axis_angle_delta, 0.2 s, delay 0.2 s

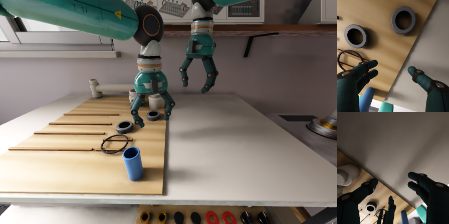R 589 -95 154, 0 0 -100, -71 -70 0, 65, tips 0 -42 145, 12 41 147, -12 41 146. L 498 46 72, 0 0 -100, 33 -94 0, 65, tips 0 42 146, 12 -41 147, -12 -40 146. Base. Head 0 30. Camera 198 0 269, 87 0 -50, 0 -100 0

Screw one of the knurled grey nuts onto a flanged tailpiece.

right position: 0.0 0.0 -0.1; gripper: 6.6; thumb: 0.0 0.0 0.0; index: 0.0 0.0 0.0; middle: 0.0 0.0 0.0
left position: 0.0 0.0 0.0; gripper: 6.5; thumb: 0.0 0.0 0.0; index: 0.0 0.0 0.0; middle: 0.0 0.0 0.0
base: 0.1 4.4 0.0
